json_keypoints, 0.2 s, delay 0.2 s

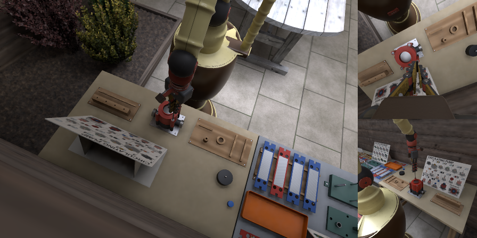R 458 17 1026, 1 0 -100, 39 92 0, 4. Base. Camera 827 124 1756, -41 -9 -91, -39 92 8
{"arm": {"points": [456.4, 17.0, 1145.9, 453.5, 5.6, 1025.9, 462.7, 27.5, 1026.0]}, "base": [0.0, 0.0, 0.000]}

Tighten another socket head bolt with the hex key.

{"arm": {"points": [456.6, 17.5, 1141.5, 454.5, 7.8, 1021.5, 462.0, 26.4, 1021.5]}, "base": [0.2, 0.1, 0.000]}
